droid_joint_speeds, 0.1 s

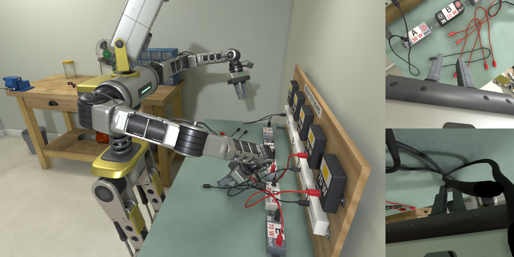R joints 80 6 -115 48 134 -89 49, 417 -43 877, -63 16 -76, -25 -97 0, 12. L joints 88 82 -78 98 -76 77 -30, 452 390 1082, 31 -31 -90, -72 -70 0, 27. Torso joints 465. Base. Camera 491 -785 1474, -22 87 -44, 97 24 -3

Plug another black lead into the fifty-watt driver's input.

[0.71, 0.08, -0.33, 0.81, 0.08, 0.46, 0.16, 1.00, 0.02, -0.02, 0.01, -0.03, 0.01, 0.04, 0.00, 0.76, -0.014, 0.000, 0.000, 0.00]
